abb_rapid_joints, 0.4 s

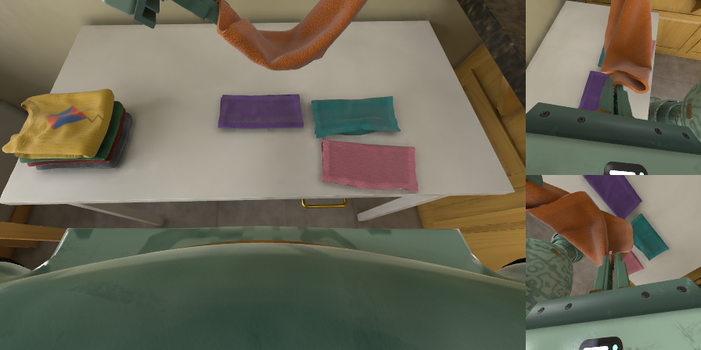R joints 141 26 -103 89 -92 117 -40, 465 -112 1195, 0 4 -100, 87 -49 -2, 6. L joints 94 49 -63 123 120 -72 6, 442 59 1126, 20 -74 -65, -98 -10 -19, 3. Torso joints 283. Base. Head 0 69. Camera 144 0 1292, 36 0 -93, 0 -100 0
T_ROB_R: MoveAbsJ [140.9,26.4,-103.2,88.6,-91.7,117.2,-39.6], vmax, fine, tool0;
T_ROB_R: g_MoveTo 5.6;
T_ROB_L: MoveAbsJ [94.0,49.4,-62.8,123.3,120.1,-72.3,5.5], vmax, fine, tool0;
T_ROB_L: g_MoveTo 2.8;
Set_torso [283.1];
Set_base [0.0,0.0,0.0];
Set_head [0.1,68.8];

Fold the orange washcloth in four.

T_ROB_R: MoveAbsJ [138.3,29.1,-103.6,94.5,-92.7,113.7,-47.4], vmax, fine, tool0;
T_ROB_R: g_MoveTo 4.6;
T_ROB_L: MoveAbsJ [109.3,42.7,-70.6,113.1,136.6,-93.4,13.0], vmax, fine, tool0;
T_ROB_L: g_MoveTo 0.3;
